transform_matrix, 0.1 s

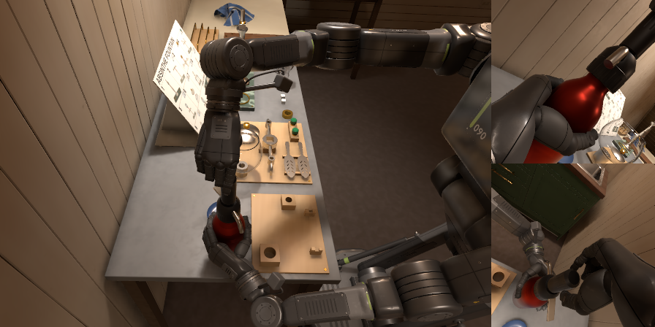R 584 20 298, 0 0 -100, 12 99 0, 21, tips 15 22 124, 15 72 125, 6 44 74, -10 40 66, -21 39 60. L 582 0 113, -9 -100 -1, -97 9 -22, 53, tips 31 -12 122, 22 -85 124, 4 -75 128, -12 -78 122, -27 -90 109. Base. Camera 590 401 762, -7 -67 -74, -100 5 4
right matrix: -0.993 0.119 0.005 0.584 0.119 0.993 0.000 0.020 -0.005 0.001 -1.000 0.298; gripper: 0.021; thumb: 0.015 0.022 0.124; index: 0.015 0.072 0.125; middle: 0.006 0.044 0.074; ring: -0.010 0.040 0.066; little: -0.021 0.039 0.060
left matrix: -0.224 -0.970 -0.091 0.582 0.008 0.091 -0.996 0.000 0.974 -0.224 -0.013 0.113; gripper: 0.053; thumb: 0.031 -0.012 0.122; index: 0.022 -0.085 0.124; middle: 0.004 -0.075 0.128; ring: -0.012 -0.078 0.122; little: -0.027 -0.090 0.109
base: 0.000 0.000 0.000

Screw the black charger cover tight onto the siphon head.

right matrix: -0.992 0.128 -0.004 0.584 0.128 0.992 -0.002 0.021 0.004 -0.003 -1.000 0.297; gripper: 0.017; thumb: 0.015 0.026 0.124; index: 0.015 0.068 0.125; ring: -0.010 0.040 0.065; little: -0.022 0.039 0.059
left matrix: -0.203 -0.975 -0.090 0.578 0.008 0.090 -0.996 0.000 0.979 -0.203 -0.010 0.100; gripper: 0.039; thumb: 0.021 -0.058 0.109; index: 0.021 -0.060 0.122; middle: 0.005 -0.050 0.120; ring: -0.012 -0.073 0.121; little: -0.027 -0.088 0.110
